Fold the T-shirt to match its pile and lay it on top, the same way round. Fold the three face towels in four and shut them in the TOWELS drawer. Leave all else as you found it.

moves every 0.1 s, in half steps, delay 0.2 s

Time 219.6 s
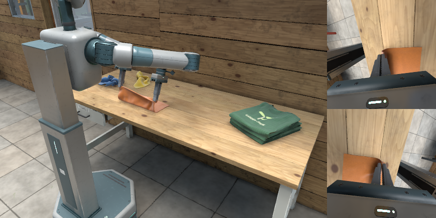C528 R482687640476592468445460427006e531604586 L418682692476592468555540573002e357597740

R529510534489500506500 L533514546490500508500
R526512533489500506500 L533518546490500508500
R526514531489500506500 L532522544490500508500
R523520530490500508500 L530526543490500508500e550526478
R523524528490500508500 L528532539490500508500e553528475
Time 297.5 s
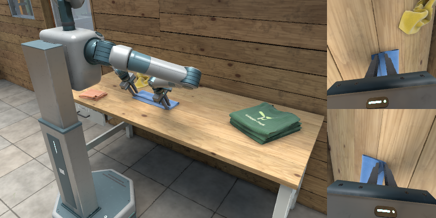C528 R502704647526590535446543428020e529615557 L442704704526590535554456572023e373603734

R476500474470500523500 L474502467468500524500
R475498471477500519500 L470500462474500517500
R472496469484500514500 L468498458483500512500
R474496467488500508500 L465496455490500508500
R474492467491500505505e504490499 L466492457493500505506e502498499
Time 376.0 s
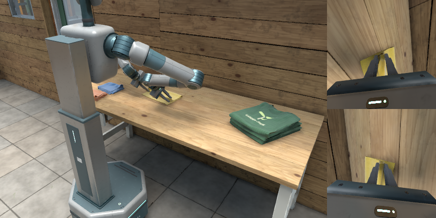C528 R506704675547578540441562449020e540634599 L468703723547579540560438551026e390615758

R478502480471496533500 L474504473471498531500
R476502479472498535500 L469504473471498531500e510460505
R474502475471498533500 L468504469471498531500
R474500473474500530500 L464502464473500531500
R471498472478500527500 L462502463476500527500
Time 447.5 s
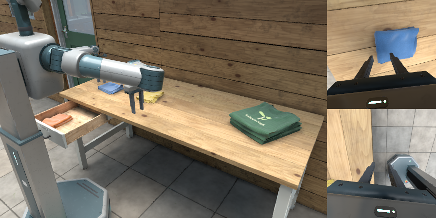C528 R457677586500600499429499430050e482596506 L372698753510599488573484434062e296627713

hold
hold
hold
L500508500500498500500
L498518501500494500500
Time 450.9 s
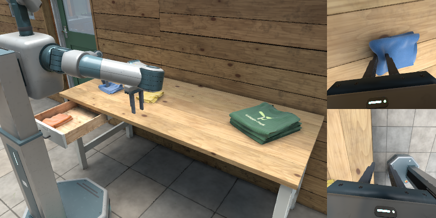C528 R457677586500600499429499430050e482596506 L377707752517597485573477435031e299631710

L505504490490500491493
L505504490
L505504490497500497490
L507502489499500498490
L507502489500500500492
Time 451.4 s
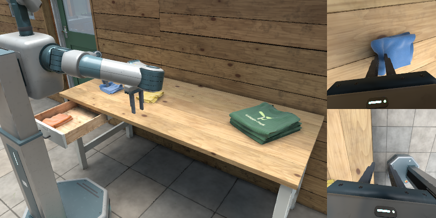C528 R457677586500600499429499430050e482596506 L379707751523595480571470437016e298632710

hold
L504504492500500500493
L502504493500500500493
L502506493500500500493
L501504496
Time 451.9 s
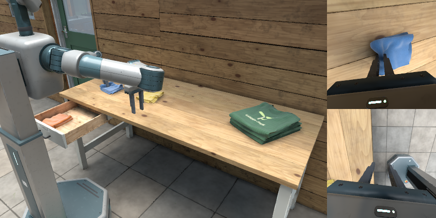C528 R457677586500600499429499430050e482596506 L380706750523595480571470437014e298632710

hold
hold
L501506496
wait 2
L493472498502496506500
L489440500504490511500
L487414498505480515500
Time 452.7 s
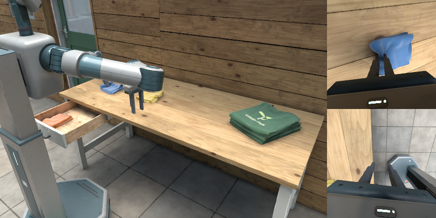C528 R457677586500600499429499430050e482596506 L380706750523595481572470437014e298632710

L484404491506472517500
L482402474506466517500
L481404458508464516500
L476412445508462516500
L475418435505462515500
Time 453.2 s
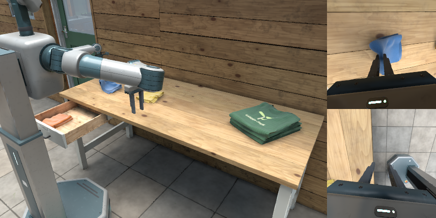C528 R457677586500600499429499430050e482596506 L378689747515598489585481450013e292626713

L474434433503458514500
L476448432502456512500
L476460428500452511500
L476464421499452509500
L476468413499450509500e485498499
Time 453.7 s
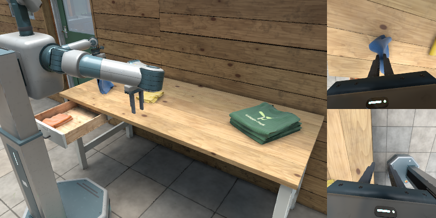C528 R457677586500600499429499430050e482596506 L373676734509600496597491476012e286624714

L473470406501450508500e481480507
L471472400500450506500e479464512
L470474396498452507500e483464512
L470478396498452507500e489464512
L468482397496450508500e495470510
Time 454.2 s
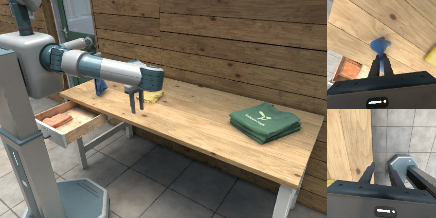C528 R457677586500600499429499430050e482596506 L368670716505600499599495509012e282621715

L467486401498450507500e500466511
L466490404498450507500e503470509
L464494405498454505500e500478506
L460500400497456503500e498480505
L456504399498460501500e496492501
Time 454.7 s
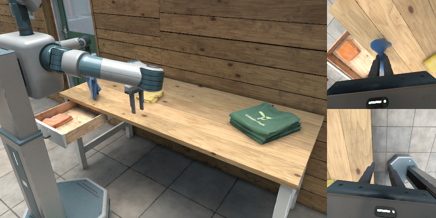C528 R457677586500600499429499430050e482596506 L362668697501600500591499541012e281615717

L453510398498460501500e499504498
L453514398498460501500
L454518400496456501500
L458524413496454501500
L464532430498454501500e506524492
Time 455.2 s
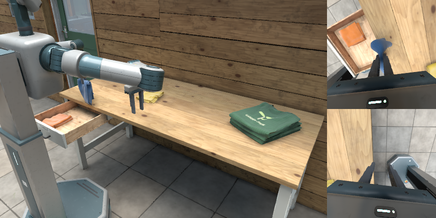C528 R457677586500600499429499430050e482596506 L354670677501600500577499564012e280616717

L474554452503466497500e497520492
L484578472510480492500e487532488
L491596486513490489500
L494604494513496489500
L497606497513498489500
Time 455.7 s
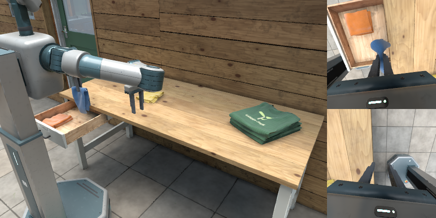C528 R457677586500600499429499430050e482596506 L350681668503600503562496579012e279622715

L497602499511498490500
L497574499
hold
L498514501503500497500
hold
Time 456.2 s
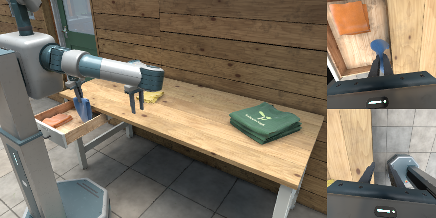C528 R457677586500600499429499430050e482596506 L349699667508599510560488579012e275633710

hold
hold
hold
hold
hold
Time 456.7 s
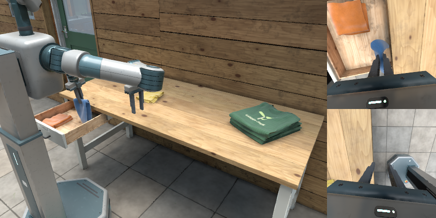C528 R457677586500600499429499430050e482596506 L349700667508599510560487579012e274633709

hold
hold
hold
hold
hold
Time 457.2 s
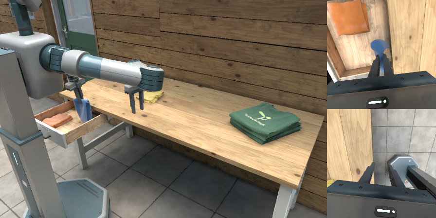C528 R457677586500600499429499430050e482596506 L349700667508599510560487579012e274633709

hold
hold
hold
hold
hold
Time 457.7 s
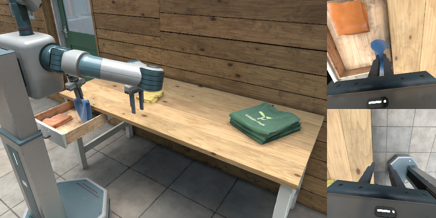C528 R457677586500600499429499430050e482596506 L349700667508599510560487579012e274633709

hold
hold
L498518501510498492500
L498536501517498488500
L490544491521498486500
L483540481519500487500
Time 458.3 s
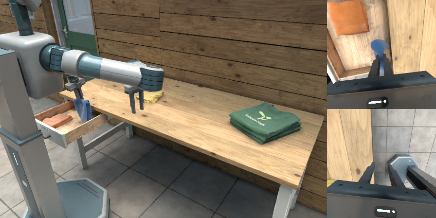C528 R457677586500600499429499430050e482596506 L349702668510599513560483578012e274635708

L474534469515500488500
L470530464513500489500
L469528460511500490500
L469528460510500492500
L468528458510500492500
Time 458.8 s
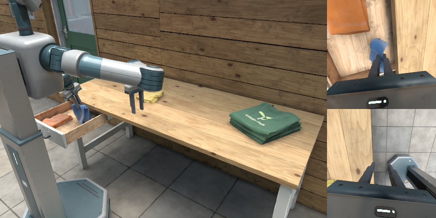C528 R457677586500600499429499430050e482596506 L345709662517596523558471576012e270643703

L468530458508500493500e486534471
L466530459508500493500
L466530459506500494500
L466530459507500495500
L466532459507500495500
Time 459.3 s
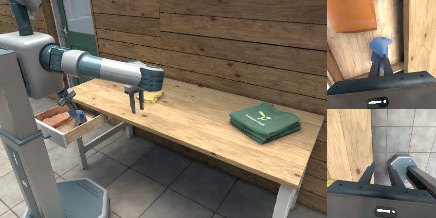C528 R457677586500600499429499430050e482596506 L339715654522593528557465574012e266650696

L469534460
L470536462
L470538462
L470540462
L470540464
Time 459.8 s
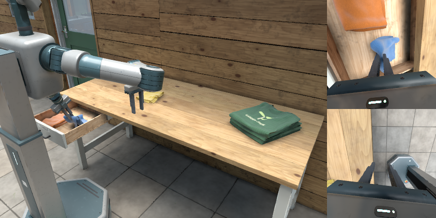C528 R457677586500600499429499430050e482596506 L333723646523592531556462573012e262657690

L470542464
L472542463496500501500e491516480
L472544463495500504500
L470544464491500505500
L471544466491500505500
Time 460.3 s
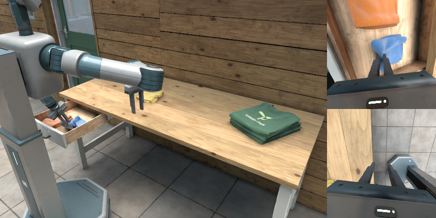C528 R457677586500600499429499430050e482596506 L328731639522593530556463574012e260661685

L479532476493500505500
L486518486
hold
hold
hold
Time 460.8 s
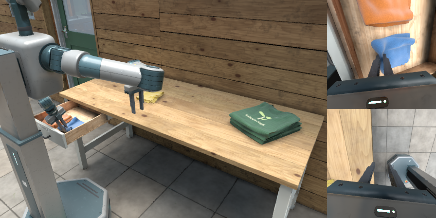C528 R457677586500600499429499430050e482596506 L324737635520594526557467575012e258662683

hold
L494500496488500508510
L493500492480500516515
L493498492476500517500
L492496490480500516508
L492498490485500512500
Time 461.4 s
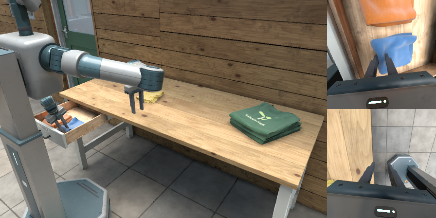C528 R457677586500600499429499430050e482596506 L324737634514597519559476577027e259661685

L490498489488500508508
L490500491490500508500
L490500491491500505507
L492500490493500505500
L492500490495500504508
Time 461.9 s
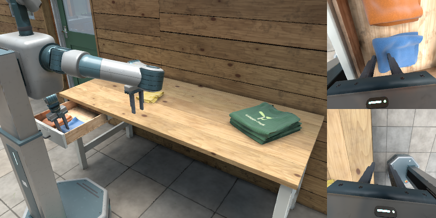C528 R457677586500600499429499430050e482596506 L322737632508599510560487579050e260659687

L490500489
L490498491497500503500
L493498492
hold
hold
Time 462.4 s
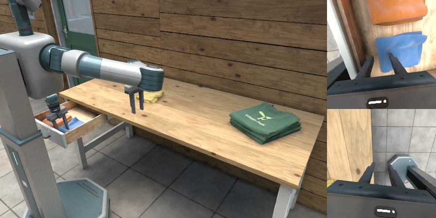C528 R457677586500600499429499430050e482596506 L321737630505600508560491579058e260659687

L497500499
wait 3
L501468502498500501500e508488516
L505440509496500501500e514478527
L516422522494500502500
L525424536493500505500
L537436551493500505500
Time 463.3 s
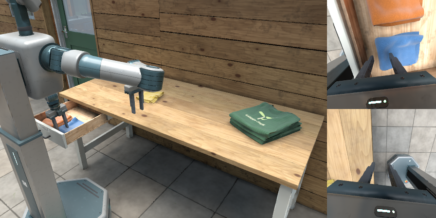C528 R457677586500600499429499430050e482596506 L322730631505600506560493579058e262657690

L544446563494500506500
L549452567493500505500
L553454570495502504503
L554452568495508504500
L553448566497514503500
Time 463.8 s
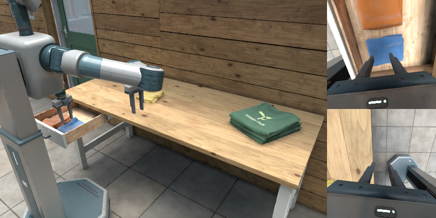C528 R457677586500600499429499430050e482596506 L330719643501600501561498579060e267647699

L552442562498522501500
L551440560500526500500e537438544
L549436561500528500500e536434542
L549434559500530500500e536432540
L548432557500530500500
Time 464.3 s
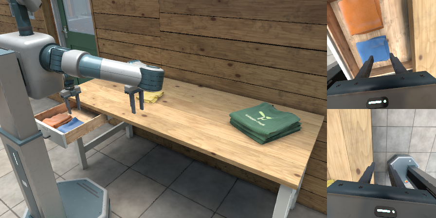C528 R457677586500600499429499430050e482596506 L341708656500600500571500570061e274636708

L545436554500528500500
L533452539500520500500
hold
hold
hold
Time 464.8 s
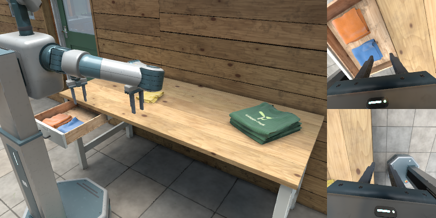C528 R457677586500600499429499430050e482596506 L349697665500600499582501557061e279626713

hold
hold
B502496500
B509486500
B517473501
B522464501
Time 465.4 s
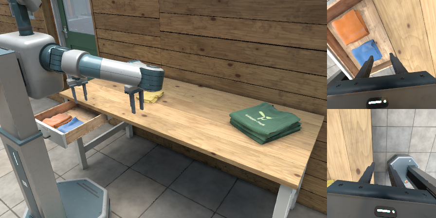C528 R458677586500600499429499430050e485596506 L350697666500600500582500557061e282625713

B522463500
B518471500
B509485500
hold
L484498502
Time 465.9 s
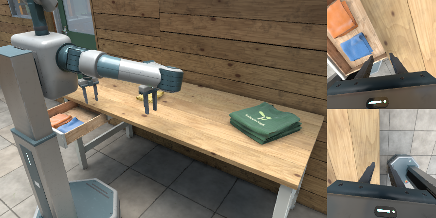C528 R480678584499600499429499430050e503596504 L372697663499600500582501557061e300625711

hold
hold
hold
hold
hold
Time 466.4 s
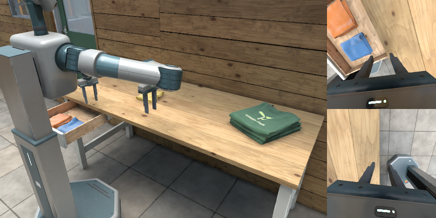C528 R477677584500600499429499430050e503596504 L369697664500600500582500557061e300625711

hold
hold
hold
hold
hold
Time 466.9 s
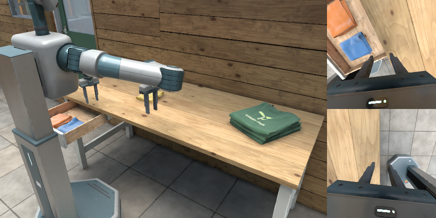C528 R477677584500600499429499430050e503596504 L369697663500600500582500557061e300625711

hold
L530490513499510498500
L562480527499522496500
L592472539499530496500
L603472544501534496500
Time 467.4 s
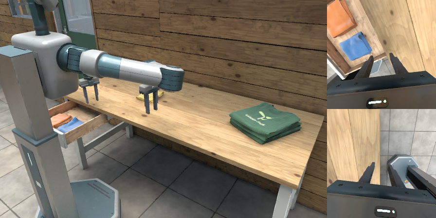C528 R477677584500600499429499430050e503596504 L372696664500600500583500555061e302624712

L605472546501534496500
L605474546500536494500
L605476546500538494500
L605480546500538494500
L608482547500540494500
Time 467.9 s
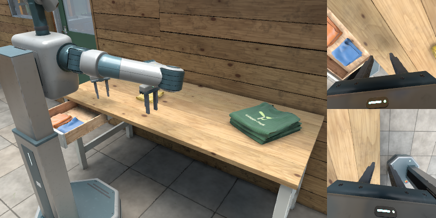C528 R478677584500600499429499430050e503596504 L392691673502600498594498534061e317619713

L608484547500540494500
L608486549499542492500
L607490549499544492500
L605494550499544492500
L605496550501542491500
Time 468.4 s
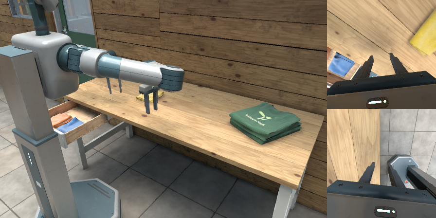C528 R478677584500600499429499430050e503596504 L414689682505600496600495507061e332615712

L605502550501540491500
L605508550501538491500
L603514551502538493500
L603522551504540492500
L601530551503540490500
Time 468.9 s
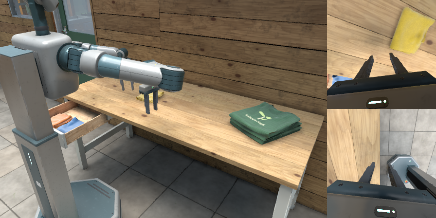C528 R478677584500600499429499430050e503596504 L435689693508599493597491479061e347613707

L598538550503540490500
L591546548503540490500
L584548545503540490500
L560538532504530492500
L532524518
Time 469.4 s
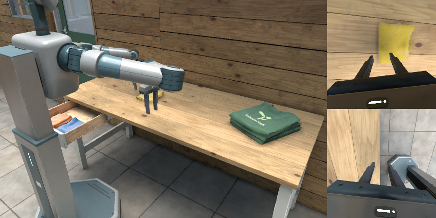C528 R478677584500600499429499430050e503596504 L455696703511599491587486453061e366616696

hold
hold
hold
L498498501
hold
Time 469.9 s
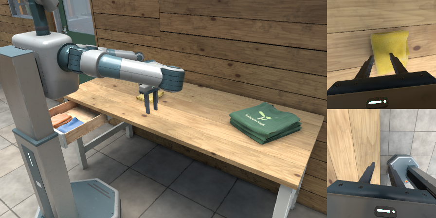C528 R477677584500600499429499430050e503596504 L461700706512599491581485444061e371617692

hold
L496508499500502500500
L492520501
L489530500
L487532500500502500500
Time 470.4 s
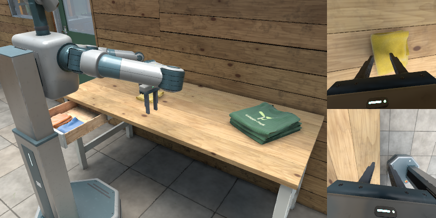C528 R478677584500600499429499430050e503596504 L462701706512599491581485443061e372617691

L491524499
hold
hold
hold
hold
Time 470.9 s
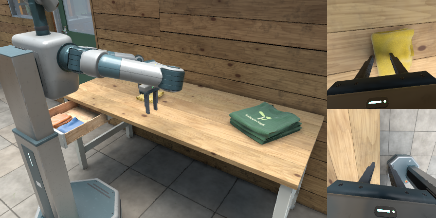C528 R478677584500600499429499430050e503596504 L460706706512599491580485443061e372620690

L496498499
hold
L494496500e504494499
Le504494499
hold
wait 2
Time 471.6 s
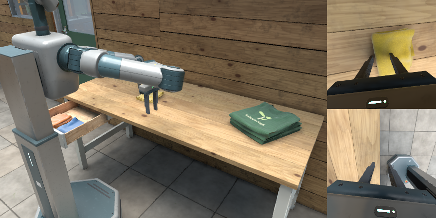C528 R478677584500600499429499430050e503596504 L460706706512599491580485443061e371619691

hold
L497502499
L497504499
L497506499
L497506499
hold
L497504499
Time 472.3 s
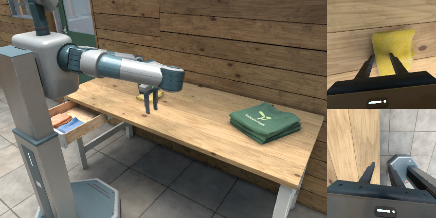C528 R478677584500600499429499430050e503596504 L460707706512599491580485443061e372620690

hold
L497504497500500500494
L499504496499500498500
L501504496499500498494
L502504493499500496500
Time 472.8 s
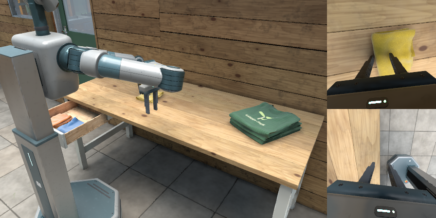C528 R478677584500600499429499430050e503596504 L460707706513599491580484443055e372620690

L504502492499500496492
L506502492496500495500
L504504492496500495494
L506504492495500493500
L504504492495500493494
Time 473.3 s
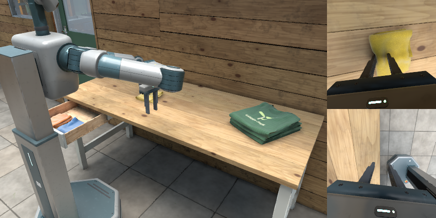C528 R477677584500600499429499430050e503596504 L462707705516598489580481443036e371621690

L506502492495500491500
L504502492493500492493
L506502492492500490500
L506504492492500488493
L506502492
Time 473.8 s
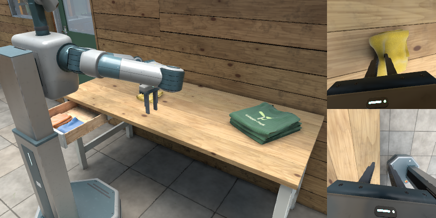C528 R478677584500600499429499430050e503596504 L463707704521597485579475444024e369622692

L504502492496502495491
L506500492
L506502492500500500492
L506500492500500500500
L504502492500500500493
